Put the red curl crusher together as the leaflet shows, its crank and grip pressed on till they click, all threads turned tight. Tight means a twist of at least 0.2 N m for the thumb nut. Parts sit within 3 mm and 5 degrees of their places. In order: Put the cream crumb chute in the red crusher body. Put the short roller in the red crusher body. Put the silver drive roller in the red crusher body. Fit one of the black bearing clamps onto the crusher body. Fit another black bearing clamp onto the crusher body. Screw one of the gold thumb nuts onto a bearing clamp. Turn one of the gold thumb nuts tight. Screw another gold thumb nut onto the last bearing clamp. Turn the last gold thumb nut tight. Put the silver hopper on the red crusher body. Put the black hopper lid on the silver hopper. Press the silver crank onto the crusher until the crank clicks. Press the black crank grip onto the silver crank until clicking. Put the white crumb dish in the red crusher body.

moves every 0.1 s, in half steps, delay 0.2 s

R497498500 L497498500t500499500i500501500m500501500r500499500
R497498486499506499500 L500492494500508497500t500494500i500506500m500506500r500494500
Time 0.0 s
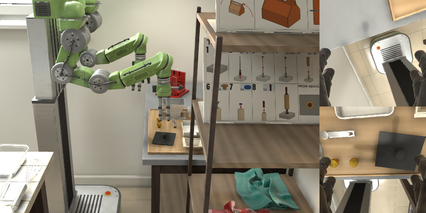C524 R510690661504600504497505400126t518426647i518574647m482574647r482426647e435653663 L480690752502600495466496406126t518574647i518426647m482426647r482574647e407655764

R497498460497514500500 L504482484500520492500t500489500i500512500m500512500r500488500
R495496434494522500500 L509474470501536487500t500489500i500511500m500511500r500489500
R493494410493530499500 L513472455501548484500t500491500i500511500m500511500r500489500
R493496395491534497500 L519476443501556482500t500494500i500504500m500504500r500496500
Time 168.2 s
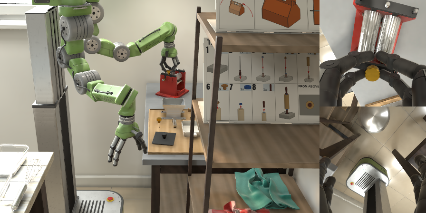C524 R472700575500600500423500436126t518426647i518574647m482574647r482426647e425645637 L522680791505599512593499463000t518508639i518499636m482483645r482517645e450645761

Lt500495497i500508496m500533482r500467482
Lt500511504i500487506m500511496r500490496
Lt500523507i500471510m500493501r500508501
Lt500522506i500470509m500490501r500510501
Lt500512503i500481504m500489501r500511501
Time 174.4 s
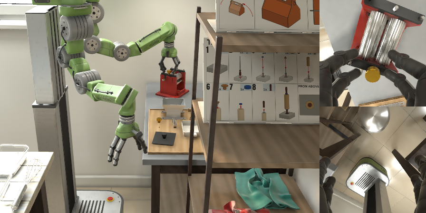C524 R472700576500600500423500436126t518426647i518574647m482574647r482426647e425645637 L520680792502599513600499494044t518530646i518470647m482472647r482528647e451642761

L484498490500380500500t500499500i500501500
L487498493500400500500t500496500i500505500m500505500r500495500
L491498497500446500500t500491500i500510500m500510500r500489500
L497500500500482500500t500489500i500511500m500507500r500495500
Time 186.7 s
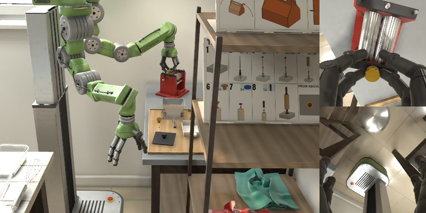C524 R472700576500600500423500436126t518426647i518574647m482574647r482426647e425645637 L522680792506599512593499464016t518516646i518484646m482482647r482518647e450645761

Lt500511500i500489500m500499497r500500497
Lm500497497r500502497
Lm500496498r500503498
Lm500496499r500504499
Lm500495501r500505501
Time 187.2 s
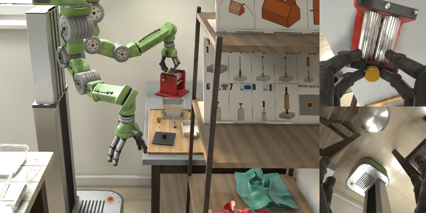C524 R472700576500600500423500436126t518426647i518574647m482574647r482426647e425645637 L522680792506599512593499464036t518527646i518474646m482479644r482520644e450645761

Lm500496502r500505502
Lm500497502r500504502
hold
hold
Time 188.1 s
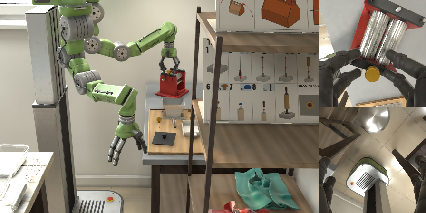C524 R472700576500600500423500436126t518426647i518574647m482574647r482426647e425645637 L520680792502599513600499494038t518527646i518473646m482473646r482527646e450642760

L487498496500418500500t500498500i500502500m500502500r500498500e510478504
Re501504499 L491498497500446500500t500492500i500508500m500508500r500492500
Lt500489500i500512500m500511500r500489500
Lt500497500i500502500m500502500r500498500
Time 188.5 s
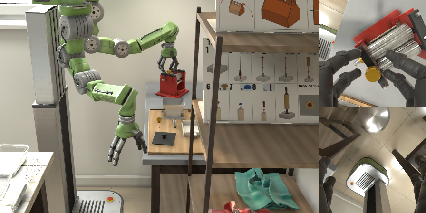C524 R472700576500600500423500436126t518426647i518574647m482574647r482426647e425645637 L518680791494599512586499551035t518526646i518474646m482474646r482526646e451638761

Lt500493497i500511496m500511496r500489496
Lt500484493i500524489m500525489r500475489
Lt500475487i500536479m500537479r500463479
Lt500480489m500538477r500461477
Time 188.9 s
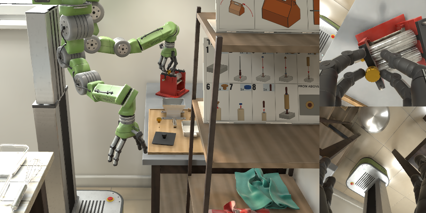C524 R472700576500600500423500436126t518426647i518574647m482574647r482426647e425646636 L518680791493599512584499554013t518515645i518486644m482482646r482519646e451638761

Lt500487493i500518489m500534481r500465480
Lt500494497i500508496m500526488r500473488
Lt500501500i500499500m500517493r500482493
Lt500508503i500490504m500507498r500492498
Lt500511504i500485506m500501500r500498500
Lt500504501i500494503m500509497r500491497
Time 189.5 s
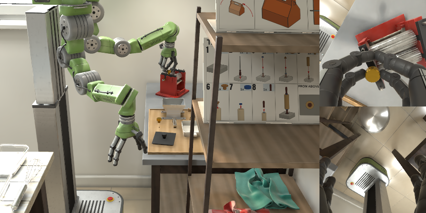C524 R472700576500600500423500436126t518426647i518574647m482574647r482426647e425646636 L518680791494599512584499554000t518511643i518494641m482482646r482518646e451638761

Lt500488494i500515492m500525489r500475488
Lt500476487i500532480m500538478r500462477
Lm500538477r500461477
Lt500489494i500517490m500534480r500465480
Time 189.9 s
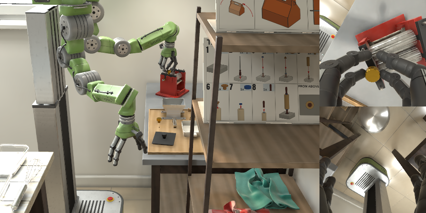C524 R472700576500600500423500436126t518426647i518574647m482574647r482426647e425646636 L518680791493599512584499554000t518507641i518497639m482483645r482518645e451638761

Lt500496498i500508497m500526488r500473488
Lt500502501i500499501m500517493r500482493
Lt500509504i500490505m500507498r500492498
Lt500512504i500484506m500501500r500498500
Lt500504501i500493502m500509497r500491497
Lt500488495i500515492m500525489r500475489
Lt500475487i500532480m500538478r500462477
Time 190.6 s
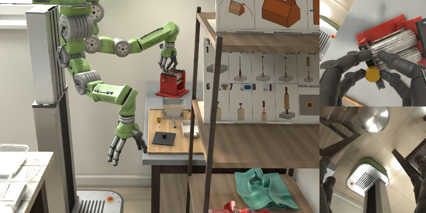C524 R472700576500600500423500436126t518426647i518574647m482574647r482426647e425646636 L518680791494599512584499554016t518518645i518486644m482481646r482519646e451638761

Lt500480489i500528483m500538477r500461477
Lt500489494i500516491m500534481r500465480
Lt500496498i500507497m500526488r500473487
Lt500502501i500498502m500517493r500482493
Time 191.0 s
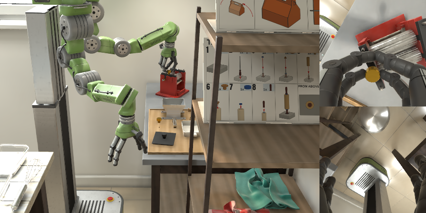C524 R472700576500600500423500436126t518426647i518574647m482574647r482426647e425646636 L518680791494599512584499554000t518508641i518497639m482483645r482518646e451638761

Lt500509503i500489505m500507498r500492497
Lt500512504i500484506m500501500r500498499
Lt500504501i500493502m500509497r500491497
Lt500488495i500515492m500525489r500475489
Lt500475488i500532481m500538478r500461478
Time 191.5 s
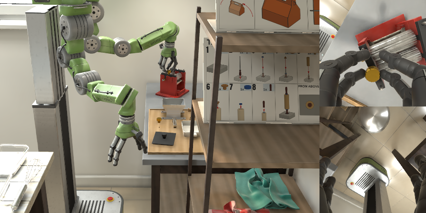C524 R472700576500600500423500436126t518426647i518574647m482574647r482426647e425646636 L518680791494599512584499554017t518518645i518485644m482481646r482519646e451638761

Lm500538477r500461477
Lt500489494i500515491m500534480r500465480
Lt500495497i500507497m500526487r500473487
Lt500502501i500498502m500517493r500482493
Lt500509503i500489505m500507498r500492497
Lt500512504i500484506m500501500r500498499
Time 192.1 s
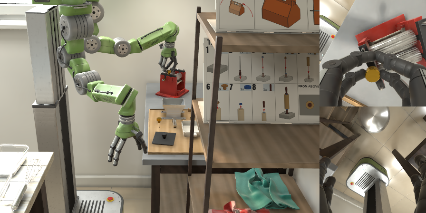C524 R472700576500600500423500436126t518426647i518574647m482574647r482426647e425646636 L518680791494599512584499554000t518509641i518497639m482483645r482518646e451638761

Lt500504502i500493503m500509497r500491497
Lt500488495i500515493m500525489r500475489
Lt500475487i500532480m500538478r500461478
Li500528482m500538477r500461477
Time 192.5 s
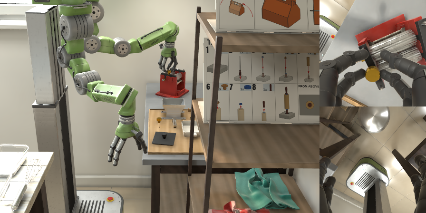C524 R472700576500600500423500436126t518426647i518574647m482574647r482426647e425646636 L518680791494599512584499554007t518514643i518490643m482482646r482518646e451638761

Lt500489494i500516490m500534480r500465480
Lt500496498i500507497m500526487r500473487
Lt500502501i500498502m500517493r500482493
Lt500509504i500489505m500507498r500492498
Lt500512504i500484506m500501500r500498499
Lt500504502i500493503m500509498r500491497
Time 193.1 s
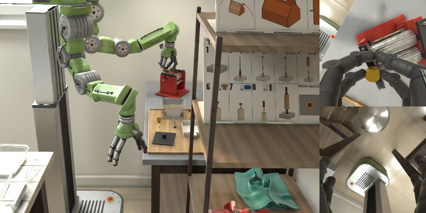C524 R472700576500600500423500436126t518426647i518574647m482574647r482426647e425646636 L518680791494599512584499554001t518512642i518494641m482482646r482518646e451638761

L499500501500504500500t500488495i500515492m500525489r500475488
L501500501500526500500t500475488i500532480m500538478r500462478
L504500504500550500500i500528482m500538477r500461477
L506498503500564500500t500489494i500515491m500534481r500465481
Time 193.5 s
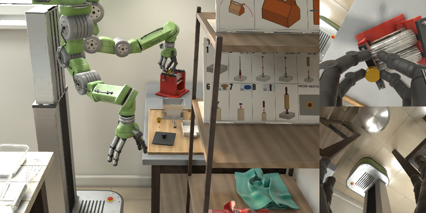C524 R472700576500600500423500436126t518426647i518574647m482574647r482426647e425646636 L518680791494599512587499548000t518508641i518497639m482483645r482518645e451639761

L504498504500564500500t500496497i500507497m500526487r500473487
L503498506500542500500t500502500i500498502m500517493r500482493
L500498503t500509503i500489505m500507498r500492498
Lt500512505i500483507m500501500r500498500
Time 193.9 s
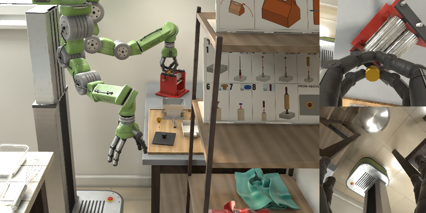C524 R472700576500600500423500436126t518426647i518574647m482574647r482426647e425646636 L520680792499599513599499512000t518509641i518497639m482482645r482518645e451642761

L497500500t500504502i500493503m500509497r500491497
Lt500488495i500515492m500525489r500475488
Lt500475487i500533480m500538478r500462477
Lm500538478r500462477
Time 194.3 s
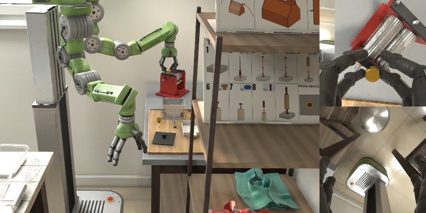C524 R472700576500600500423500436126t518426647i518574647m482574647r482426647e425646637 L520680792499599513599499511007t518514643i518490642m482482645r482518646e451642761

L497500500t500489494i500515491m500534481r500465481
Lt500495498i500506498m500526488r500473488
Lt500502501i500497502m500517493r500482493
Lt500509503i500489505m500507498r500492498
Lt500512504i500484506m500501500r500498500
L499502499500506500500t500503501i500495502m500510497r500489496
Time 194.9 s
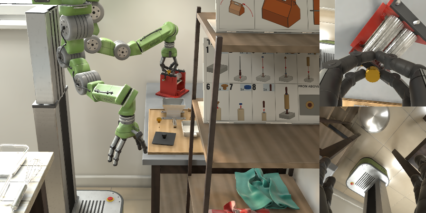C524 R472700576500600500423500436126t518426647i518574647m482574647r482426647e425646637 L520680792499599513599499511001t518512642i518494641m482482645r482518646e451642761

L501502499500526500500t500487494i500517491m500526488r500473487
L506500500500550500500t500475487i500533479m500539477r500461476
L506500500500564500500t500481490i500526484m500538478r500461478
L506500500501564499500t500489495i500515492m500534482r500465481
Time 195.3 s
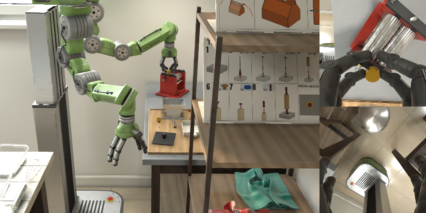C524 R472700576500600500423500436126t518426647i518574647m482574647r482426647e425646636 L521680792501599513600500493000t518508640i518498638m482483645r482518645e451644761

L503498503501542499500t500496498i500506497m500526488r500474488
Lt500502501i500498502m500517494r500483494
L500500506t500509503i500489505m500507498r500492498
Lt500512504i500484506m500501500r500498499
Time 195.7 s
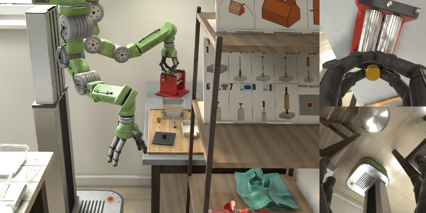C524 R471700575500600500423500436126t518426647i518574647m482574647r482426647e425646636 L521680791505599513593499464000t518509641i518497639m482483645r482518645e450646761

Lt500503502i500495502m500510497r500489497
Lt500493498i500509496m500518493r500481493
Lt500495499i500506498m500512496r500487496
Lt500507501i500491502m500500499r500500499
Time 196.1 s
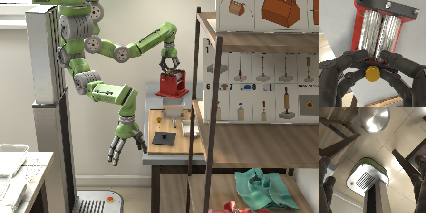C524 R472700576500600500423500436126t518426647i518574647m482574647r482426647e425646636 L522680791506599512593499464009t518514644i518489643m482482645r482518646e450646761

Lt500515504i500480505m500492501r500508501
Lt500513503i500482504m500491501r500509501
Lm500492501r500508501
Li500496501m500497501r500504501
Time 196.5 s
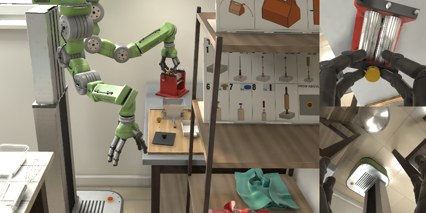C524 R472700576500600500423500436126t518426647i518574647m482574647r482426647e425646636 L522680792505599513593499464033t518525646i518476646m482476646r482524646e450646761

Li500499500r500501500
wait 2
Lt500499500
L497494500
L499476499
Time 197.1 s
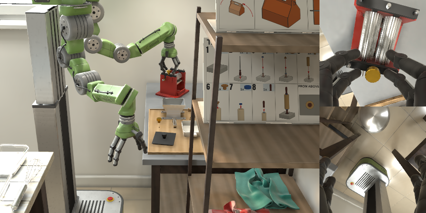C524 R472700576500600500423500436126t518426647i518574647m482574647r482426647e425646637 L522680792506599513593499464038t518527647i518473646m482473647r482527647e450646761

L496456493499496499500t500502500i500498500m500498499r500502500
L487452468496476499500
L475464437493456499500m500498500
L468480416493444499500
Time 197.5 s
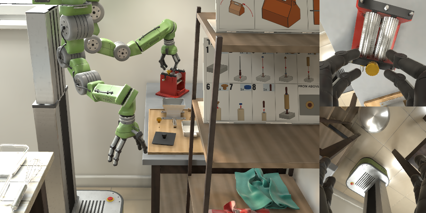C524 R472700576500600500423500436126t518426647i518574647m482574647r482426647e425646636 L521673789506599512595498470041t518528647i518472646m482472646r482528647e450642760

L466494409493438499500
L467502404493436502500
L467506404493436502500e467482474
L470508404493438502500e473496476
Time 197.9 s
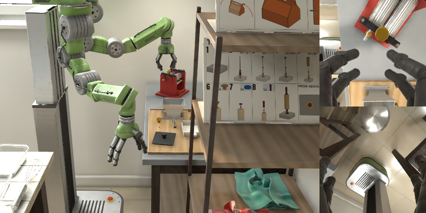C524 R471700576500600500423500436126t518426647i518574647m482574647r482426647e425646636 L514671771502600509599496512042t518529647i518471646m482471647r482529647e441636753

L473512404493436502500e477502478
L477514403493436502500e483500480
L480516403494436503500e490500482
L480518403494438503500e493502482
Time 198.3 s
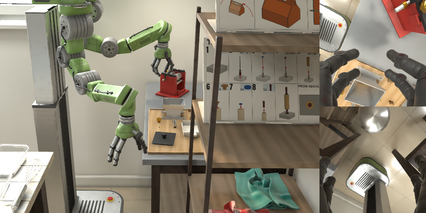C524 R472700576500600500423500436126t518426647i518574647m482574647r482426647e425645636 L509673751499600506584498554042t518529647i518471646m482471647r482529647e436635749

L480520403494438503500e494504483
L476524404496436504500e494506483
L476528407496436504500e497508483
L480538411496436504500e503512483
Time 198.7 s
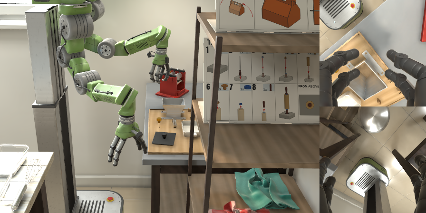C524 R472700576500600500423500436126t518426647i518574647m482574647r482426647e425645636 L505677731496600502553500585042t518529647i518471646m482471647r482529647e435636745

L487546413497436506500e507512482
L493552415497438506500
L496556418497438506500
L499560421499438504500
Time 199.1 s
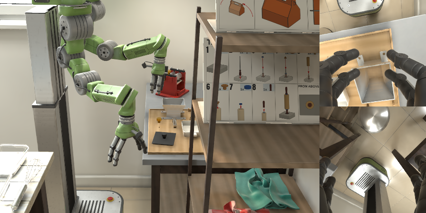C524 R472700576500600500423500436126t518426647i518574647m482574647r482426647e425646636 L502686713492600499510502599042t518529647i518471646m482471647r482529647e436638741

L500560422500438506500
L500556431500444506500
L499548441499452504500
L499536458499464501500
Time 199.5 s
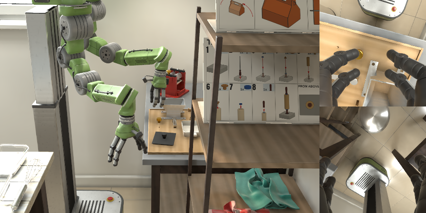C524 R472700575500600500423500436126t518426647i518574647m482574647r482426647e425646637 L501698696488599496468500595042t518529647i518471646m482471647r482529647e441640736

L500524472499474501500
L498510487
hold
L499500501499500499500
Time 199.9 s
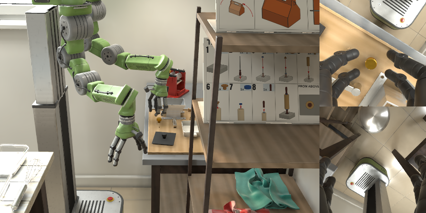C524 R472700575500600500423500436126t518426647i518574647m482574647r482426647e425646637 L501704689487599494450499587042t518529647i518471646m482471647r482529647e443641733

hold
L499502501
L500522500
L501542501
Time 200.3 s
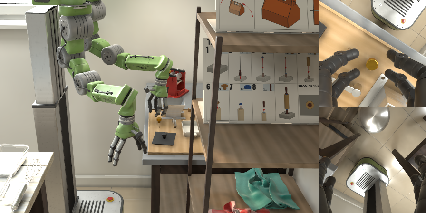C524 R472700576500600500423500436126t518426647i518574647m482574647r482426647e425646636 L501704689488599493450500587042t518529647i518471646m482471647r482529647e443641733

L499548501
L497538500
L496520501
L496506501
